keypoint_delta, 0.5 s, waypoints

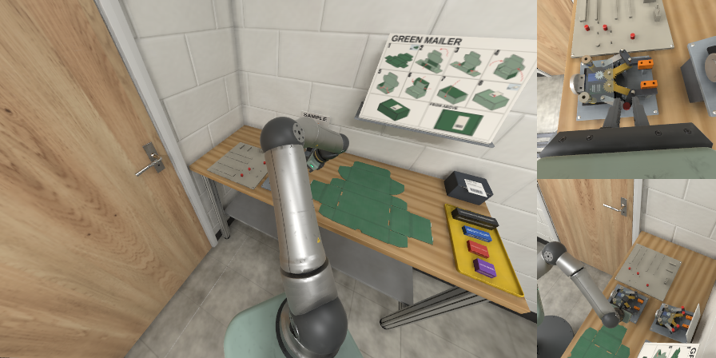R 150 556 645, -51 81 28, 48 0 88, 20. Base. Head -21 44. Camera 628, 0 69 72, 100 0 0

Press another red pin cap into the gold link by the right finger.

R462470527515513483522513496 B500500500 E501500
